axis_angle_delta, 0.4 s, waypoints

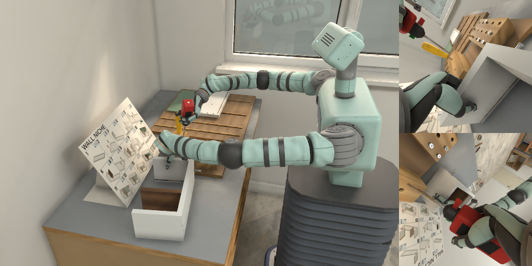R 638 -28 260, 84 47 -26, -54 78 -32, 17, tips 15 19 106, 22 53 101, 4 43 94. L 666 66 86, 22 3 -98, -14 99 0, 11, tips 12 -22 104, 21 -46 105, 6 -46 105. Base. Camera 254 1094 912, 22 -82 -52, -97 -25 -2

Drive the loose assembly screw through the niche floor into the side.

right position: -6.9 2.2 -0.6; rotation: -0.61 -0.47 0.65 28.3; gripper: 0.2; thumb: 0.3 3.9 -1.4; index: -0.5 -1.7 -0.8; middle: 0.1 -1.4 -1.1
left position: 0.0 0.0 -0.1; rotation: 0.19 -0.98 0.08 0.2; gripper: 0.0; thumb: 0.7 -4.4 -2.5; index: -0.5 1.8 -0.9; middle: -0.3 2.4 -1.9
base: 0.0 0.0 0.0
